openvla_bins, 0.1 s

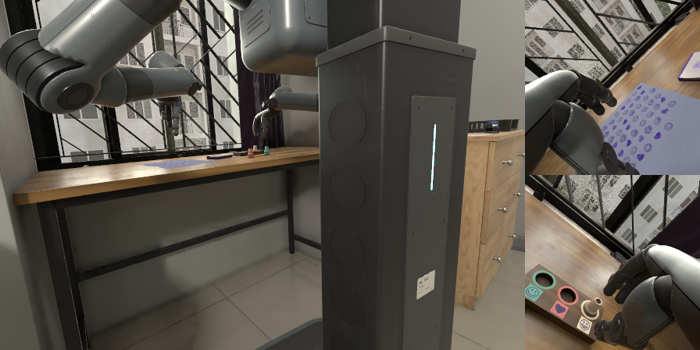R -11 -194 1197, -11 93 36, -60 -35 72, 32, tips 17 23 123, 26 71 125, 6 71 125, -13 41 66. L -304 -164 856, -8 90 44, 38 43 -82, 80, tips 17 2 123, 28 -95 125, 6 -95 124, -13 -41 67. Base. Camera 854, -5 -99 -16

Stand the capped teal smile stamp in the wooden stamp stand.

137 131 115 131 128 129 85 128 128 128 128 128 128 128 128 128 128 128 128 128 128 128 128 128 128 214 128 128 128 128 128 128 128 128 128 128 128 128 128 128 128
